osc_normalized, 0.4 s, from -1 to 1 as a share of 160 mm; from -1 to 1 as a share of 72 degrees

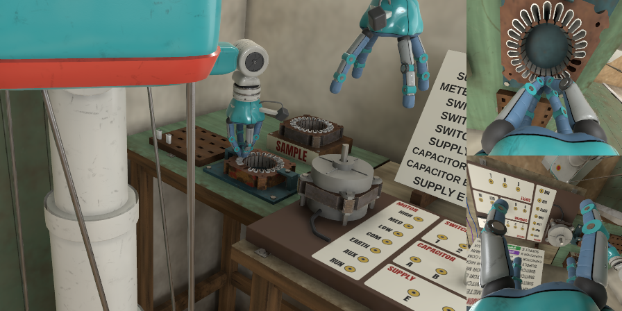R 417 -8 322, 0 0 -100, 0 100 0, 126, tips 0 -73 123, 72 0 123, 0 72 123, -72 0 123. L 347 386 54, 2 2 -100, 0 -100 -2, 1, tips 0 7 123, 3 0 126, 0 -7 124, -5 0 124. Base. Camera -24 -689 534, 28 87 -40, 96 -28 6

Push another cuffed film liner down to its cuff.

[0.005, 0.000, -0.002, 0.000, 0.000, 0.000, -1.00, 0.000, 0.000, 0.000, 0.000, 0.000, 0.000, 0.000, 0.000, 0.000, 0.000, 0.000, 0.000, -0.002, 0.006, 0.131, 0.000, 0.000, 0.000, 1.00, 0.000, 0.017, 0.007, 0.041, 0.000, 0.026, 0.000, -0.034, 0.023, -0.036, 0.000, 0.026, 0.000, 0.000, 0.000]
